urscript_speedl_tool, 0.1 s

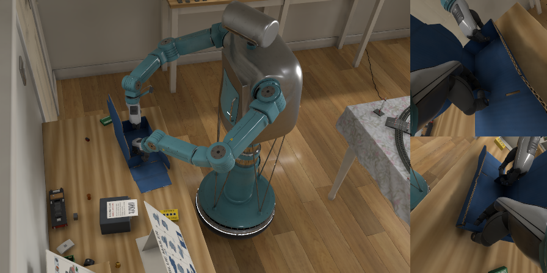R -222 1418 1451, -2 95 32, 7 32 -94, 8, tips 9 27 123, 18 55 122, 6 45 63. L -189 1418 1248, -10 99 -5, 71 4 -70, 3, tips 19 -31 106, 19 -55 108, 6 -44 63. Base. Camera 1453, 5 71 70, 100 -7 0

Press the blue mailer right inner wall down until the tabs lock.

speedl(in_tool([-0.054, -0.033, -0.083, -0.13, -0.11, -0.33]), a=5) # right
rq_move(158) # right
set_thumb([0.008, -0.047, 0.000]) # right
set_index([-0.001, 0.044, 0.004]) # right
set_middle([0.000, -0.011, -0.006]) # right
speedl(in_tool([-0.009, 0.012, -0.133, 0.00, 0.00, 0.00]), a=5) # left
rq_move(194) # left
set_thumb([-0.013, 0.051, 0.006]) # left
set_index([-0.005, -0.031, 0.000]) # left
set_middle([0.000, 0.004, 0.041]) # left
set_base([0.000, 0.000, 0.00])
